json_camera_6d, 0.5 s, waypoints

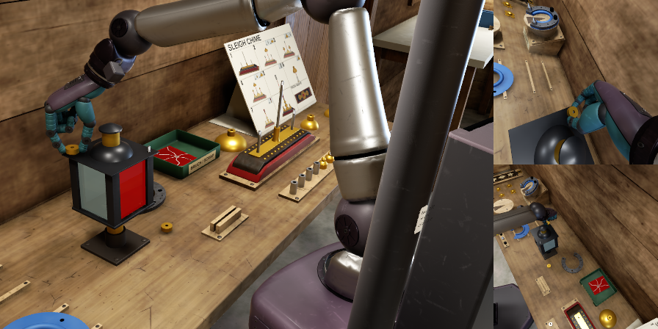R -321 -34 948, -8 89 46, -98 2 -20, 10, tips 14 28 125, 16 62 125, 7 45 70, -10 42 61, -21 40 56. Camera 665, 8 -88 -46
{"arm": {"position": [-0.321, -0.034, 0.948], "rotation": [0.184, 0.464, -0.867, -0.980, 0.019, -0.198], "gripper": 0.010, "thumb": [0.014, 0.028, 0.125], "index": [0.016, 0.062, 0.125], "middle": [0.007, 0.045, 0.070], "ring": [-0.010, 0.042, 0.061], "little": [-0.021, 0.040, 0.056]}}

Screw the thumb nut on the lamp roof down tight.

{"arm": {"position": [-0.321, -0.034, 0.948], "rotation": [0.184, 0.464, -0.867, -0.980, 0.019, -0.198], "gripper": 0.013, "thumb": [0.005, 0.028, 0.125], "index": [0.026, 0.064, 0.125], "middle": [0.007, 0.045, 0.069], "ring": [-0.010, 0.042, 0.061], "little": [-0.021, 0.040, 0.056]}}
